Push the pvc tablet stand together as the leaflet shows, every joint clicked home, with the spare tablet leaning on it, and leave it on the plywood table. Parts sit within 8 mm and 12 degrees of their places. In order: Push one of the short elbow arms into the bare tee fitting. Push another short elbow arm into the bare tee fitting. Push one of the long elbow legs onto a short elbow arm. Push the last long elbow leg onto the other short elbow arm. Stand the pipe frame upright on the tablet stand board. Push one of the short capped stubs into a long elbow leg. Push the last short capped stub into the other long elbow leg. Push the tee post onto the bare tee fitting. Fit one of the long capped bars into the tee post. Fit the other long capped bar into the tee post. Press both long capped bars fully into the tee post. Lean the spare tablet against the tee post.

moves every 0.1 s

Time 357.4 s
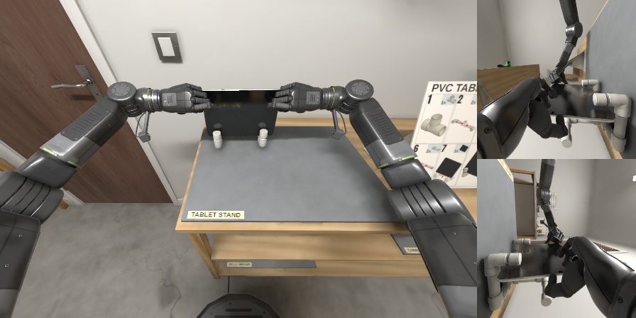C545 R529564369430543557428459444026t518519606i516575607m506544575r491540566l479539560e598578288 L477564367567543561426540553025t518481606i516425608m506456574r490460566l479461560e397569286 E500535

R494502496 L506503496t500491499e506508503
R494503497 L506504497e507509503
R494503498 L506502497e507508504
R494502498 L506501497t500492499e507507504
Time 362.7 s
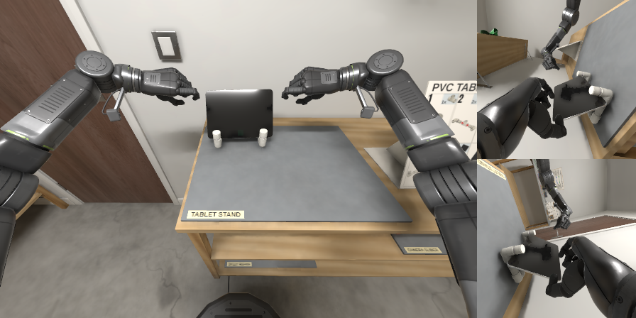C545 R543559372450568554413462468024t517520606i516575607m506544575r491540566l479539560e602564288 L463559370547568556412538528024t516480607i516425608m506456574r490460566l479461560e394558285 E500535

done
